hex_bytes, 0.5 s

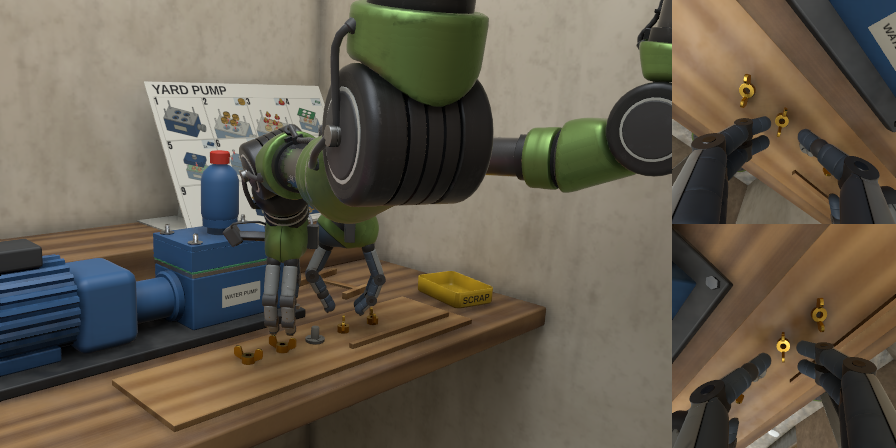R 23 320 962, 0 100 0, 100 0 6, 28, tips 0 -23 146, 12 22 146, -12 22 146. L -59 319 885, 0 100 0, 12 0 99, 29, tips 0 24 146, 12 -23 147, -12 -23 146. Base. Camera 375, 1 21 98, 100 -3 0

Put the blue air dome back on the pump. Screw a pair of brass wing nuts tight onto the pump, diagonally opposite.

81E7EB96A800800800C7A8008008008008008008008008008217F29798097F38B6C44800800800800800800800800800800800800
